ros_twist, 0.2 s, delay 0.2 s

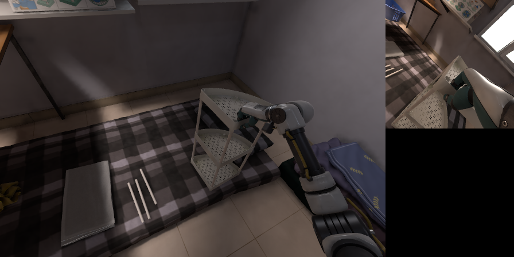R 622 -397 708, 22 7 -97, 89 40 23, 0, tips 16 38 124, 21 51 126, 5 49 123, -12 47 122, -26 48 108. Base. Head -17 32. Camera 214 -31 1208, 63 -25 -73, -28 -96 8

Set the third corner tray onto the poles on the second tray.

twist: {linear: {x: -0.002, y: 0.003, z: 0.023}, angular: {x: -0.07, y: -0.05, z: 0.00}}
gripper: {position: 0.000}
thumb: {thumb_x: 0.000, thumb_y: 0.000, thumb_z: 0.000}
index: {index_x: 0.000, index_y: 0.000, index_z: 0.000}
middle: {middle_x: 0.000, middle_y: 0.000, middle_z: 0.000}
ring: {ring_x: 0.000, ring_y: 0.000, ring_z: 0.000}
little: {little_x: 0.000, little_y: 0.000, little_z: 0.000}
cmd_vel: {linear: {x: 0.000, y: 0.000}, angular: {z: 0.00}}
head: {pan: 0.00, tilt: 0.00}
